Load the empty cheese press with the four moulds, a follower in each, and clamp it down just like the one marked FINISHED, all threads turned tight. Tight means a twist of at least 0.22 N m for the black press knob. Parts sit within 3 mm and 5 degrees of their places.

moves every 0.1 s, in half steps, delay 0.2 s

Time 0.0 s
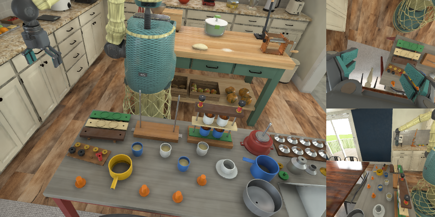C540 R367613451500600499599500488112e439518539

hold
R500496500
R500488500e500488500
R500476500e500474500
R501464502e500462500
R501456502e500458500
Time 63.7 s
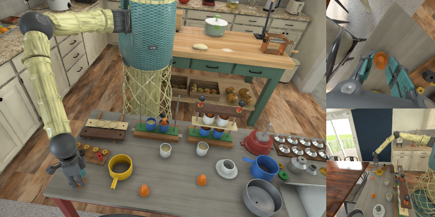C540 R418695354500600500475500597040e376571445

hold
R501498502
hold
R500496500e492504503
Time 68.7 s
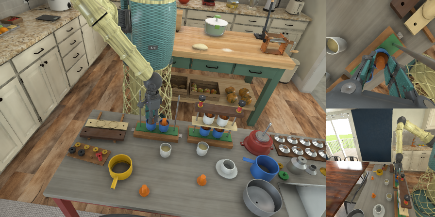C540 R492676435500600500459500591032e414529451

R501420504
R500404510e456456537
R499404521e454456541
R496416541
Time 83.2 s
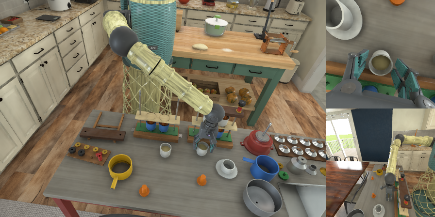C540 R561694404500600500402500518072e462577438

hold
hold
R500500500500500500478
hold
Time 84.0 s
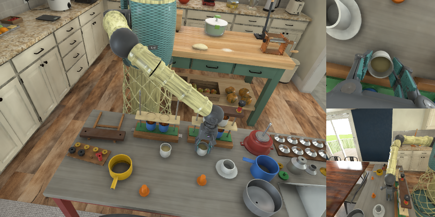C540 R561695404500600500402500518054e462578438

R498468501
R492440499
R482416496
R465402494502502499500e451434503
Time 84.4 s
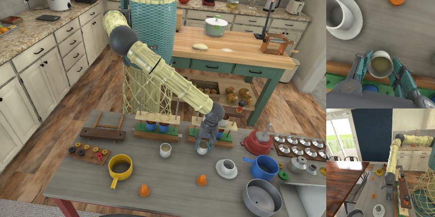C540 R561688404500600499402500518054e461573438

R451400495503508500500e437434504
R435402498501522502500e429428507
R424408504501534502500
R414416514500542500500
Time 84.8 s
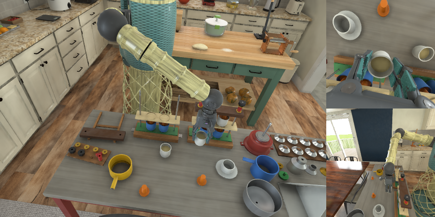C540 R551668403500600500403500526054e448558439

R410424525501548502500
R405438541501552502500e417422530
R406452556503552500500e417426534
R412470566503550500500e430430537
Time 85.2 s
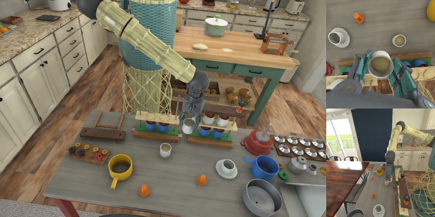C540 R532652408500600499417501556054e431540445

R421484572501548502500e444438539
R434504577502542503500
R446520578502538503500
R464536564501532502500
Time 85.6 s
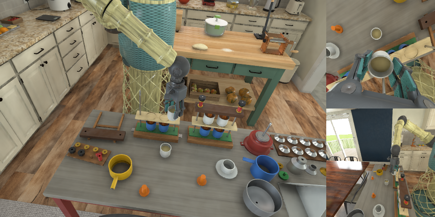C540 R515648423501600499441501581054e418526453

R480546543501524502500
R493540523503514500500
R499526508502508499500e507510492
R500512503e501508494
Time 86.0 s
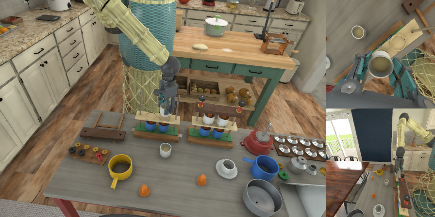C540 R510657433500600500457500590054e420522455

Re500502497
hold
hold
hold
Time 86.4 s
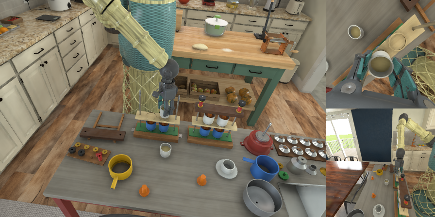C540 R510658433501600500458500591054e420523454

R500500500
hold
hold
R501506502
R501512502
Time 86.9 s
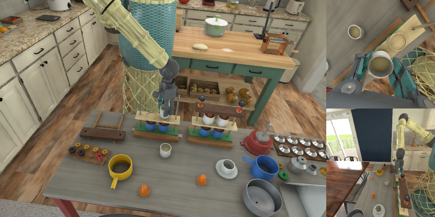C540 R510658433501600500458500591054e420523454

R500514503
R498514501
R500512500
R500510500498500501512
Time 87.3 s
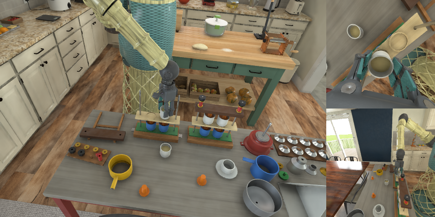C540 R510661433501600500458500591054e421524453

R501506502
R501502502500500500500
hold
hold
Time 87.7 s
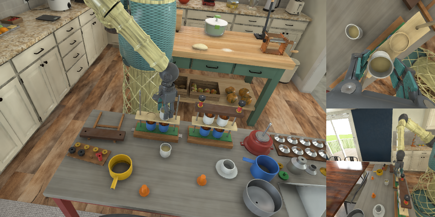C540 R510663434500600500458500591066e423525453

hold
hold
R501484502
R500468500e483490508
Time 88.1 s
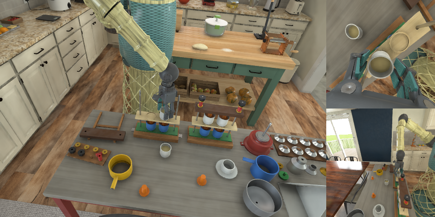C540 R510663433500600500458500591066e423525453

R500450497500498500500e477484513
R504440489e475484514
R519442462500494500500e485496504
R531456435500492500500e501514489
